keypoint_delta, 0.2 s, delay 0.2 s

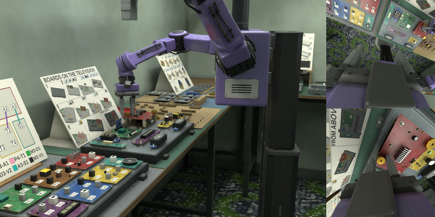R -150 381 1703, 0 100 0, 95 0 31, 33. L -106 -12 1341, 0 100 0, 13 0 99, 94. Base. Camera 1275, 0 21 98, 100 -1 0

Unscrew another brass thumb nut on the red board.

R501500500530499511468499488 L500500500
